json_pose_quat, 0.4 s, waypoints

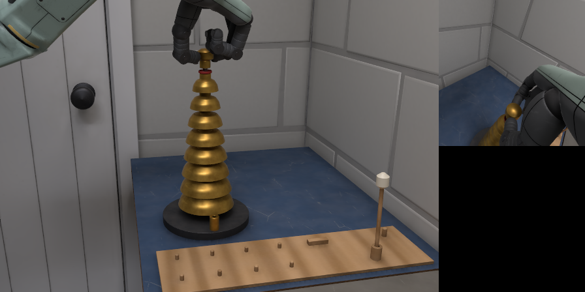R 595 -5 283, -9 30 -95, 97 26 -1, 10, tips 21 35 128, 24 76 130, 8 52 85, -13 48 75. Base. Camera 411 -748 400, 26 91 -32, 96 -27 0
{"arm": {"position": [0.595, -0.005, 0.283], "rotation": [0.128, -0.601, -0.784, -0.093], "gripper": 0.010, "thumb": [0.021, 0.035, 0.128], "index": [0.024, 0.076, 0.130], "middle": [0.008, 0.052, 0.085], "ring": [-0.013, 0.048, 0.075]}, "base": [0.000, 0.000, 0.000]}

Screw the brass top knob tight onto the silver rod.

{"arm": {"rotation": [0.092, -0.801, -0.578, -0.124], "gripper": 0.000, "thumb": [0.023, 0.044, 0.124], "index": [0.025, 0.066, 0.126], "middle": [0.008, 0.052, 0.078], "ring": [-0.013, 0.049, 0.070]}}
